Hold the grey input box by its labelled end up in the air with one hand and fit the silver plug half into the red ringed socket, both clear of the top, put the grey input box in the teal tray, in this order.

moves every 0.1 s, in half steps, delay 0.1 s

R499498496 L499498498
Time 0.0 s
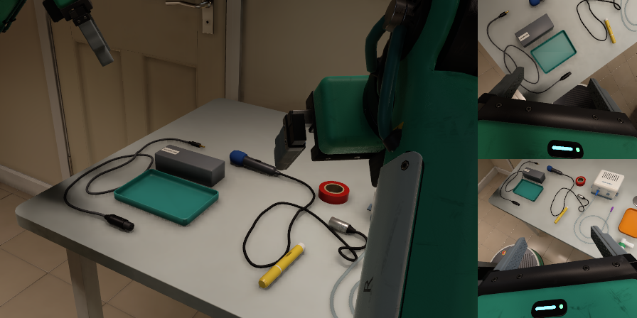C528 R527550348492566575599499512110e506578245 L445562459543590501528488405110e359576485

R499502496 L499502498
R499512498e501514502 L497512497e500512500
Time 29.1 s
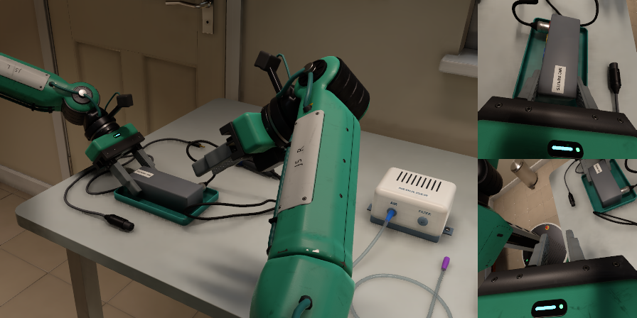C528 R491586406427564525555532577030e509584308 L459629465567563462451500413055e337558474

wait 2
L497498497500500500519
hold
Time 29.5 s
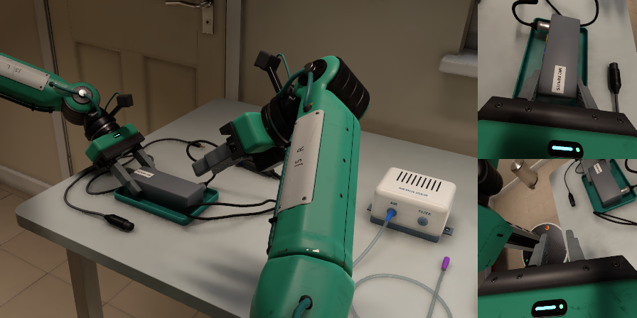C528 R491586406427564525555532577030e509584308 L459629465568564462451500413055e337558474

hold
hold
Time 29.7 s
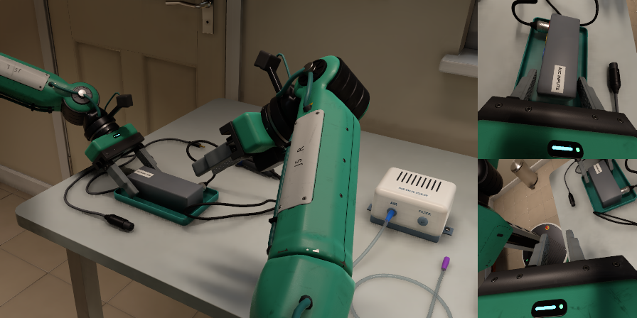C528 R491586406427564525555532577030e509584307 L459629464567564462452500413074e337558474

L498488501
L496468501
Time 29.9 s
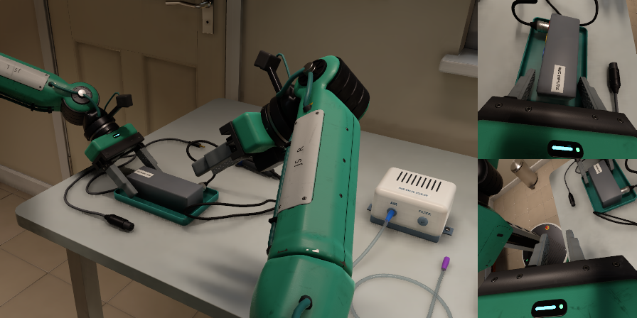C528 R491586406427564525555532577030e509584308 L459629464567564462451500413074e337558474

L491444504
L481422507503500501500
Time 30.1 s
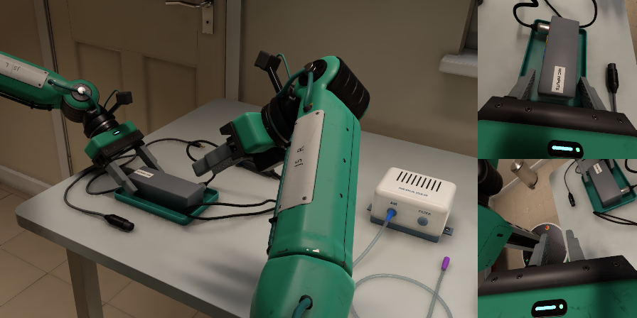C528 R491586406427564525555532577030e509584308 L458625465567563462452500413074e335556472

L472408515
L461402522
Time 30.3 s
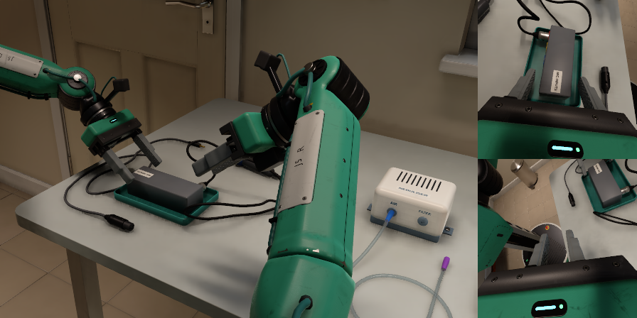C528 R491586406427564525555532577030e509584308 L456616466567564463452500413074e331553468

L457406523
L459416520
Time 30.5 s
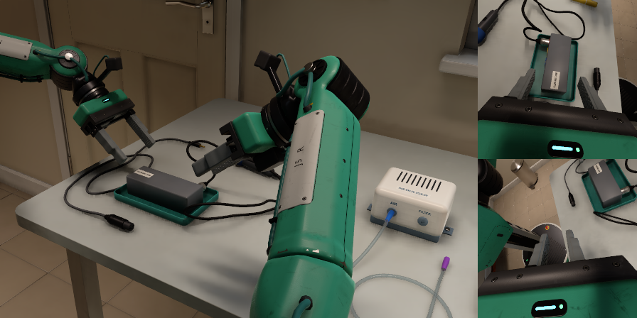C528 R491586406427564525555532577030e509584308 L452606469567564463452500412074e326552463

L470438516
L485470506
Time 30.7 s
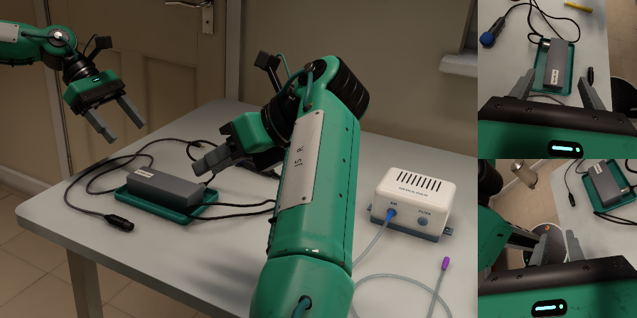C528 R491586406427564525555532577030e509584308 L448598471567564463452500412074e323551460

hold
hold
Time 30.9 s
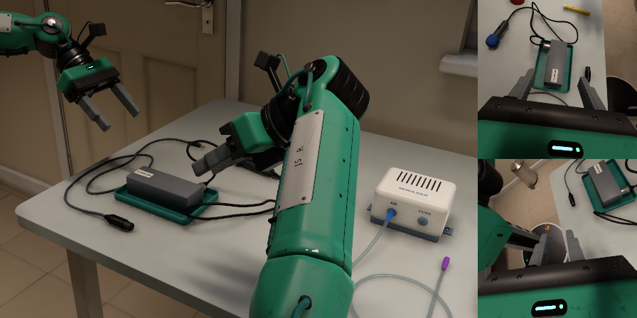C528 R491586406427564525555532577030e509584308 L447596471567564463452500413074e323551460

L499498498
hold
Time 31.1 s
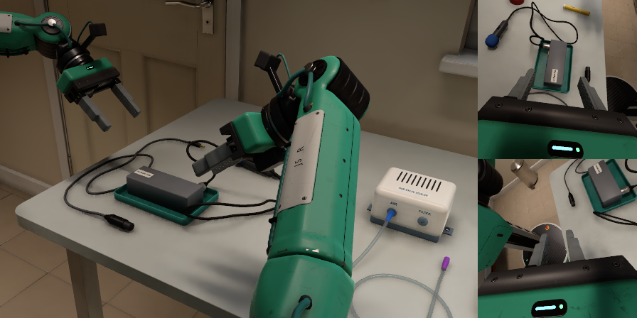C528 R491586406427564525555532577030e509584308 L447596471567564463451500413074e323551460

hold
L500498500
hold
L497498499
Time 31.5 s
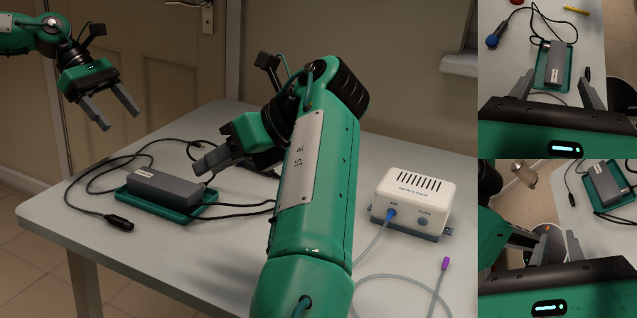C528 R491586406427564525555532577030e509584308 L447596471567564463451500413074e323551460

hold
hold
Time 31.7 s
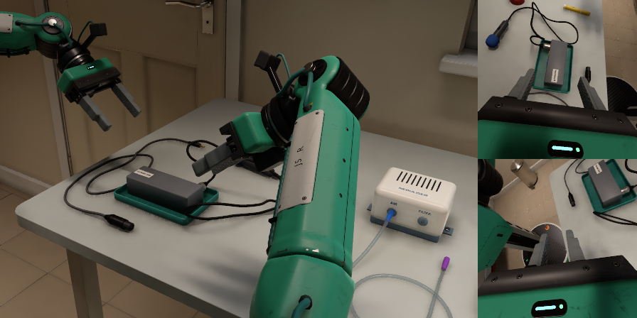C528 R491586406427564525555532577030e509584308 L447596472567564463451500413074e323551460

hold
hold
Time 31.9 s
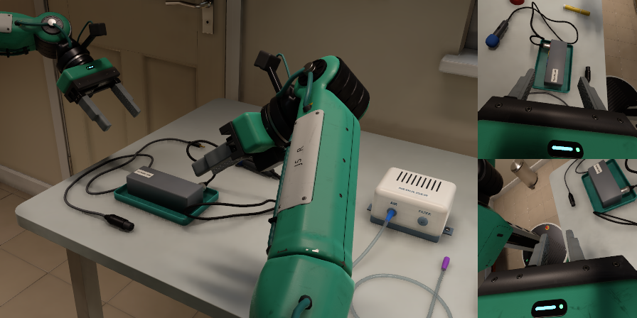C528 R491586406427564525555532577030e509584308 L447596471567564463451500413074e323551460

hold
hold
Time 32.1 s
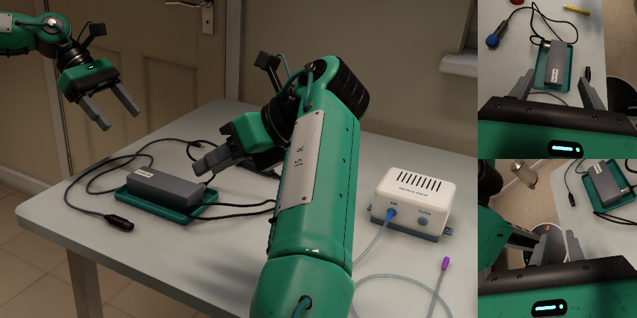C528 R491586406427564525555532577030e509584308 L447596471567564463451500413074e323551460

hold
hold
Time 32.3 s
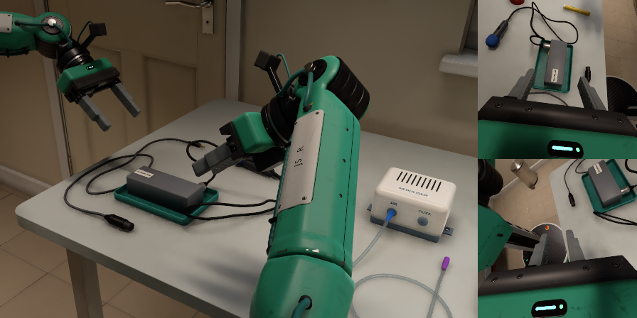C528 R491586406427564525555532577030e509584308 L447596471567564463451500413074e323551460

hold
hold
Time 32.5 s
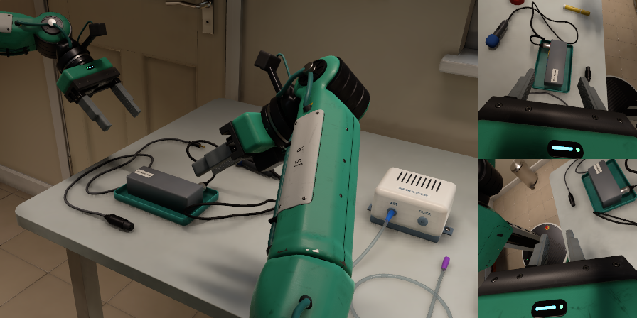C528 R491586406427564525555532577030e509584308 L447596471567564463451500413074e323551460

done
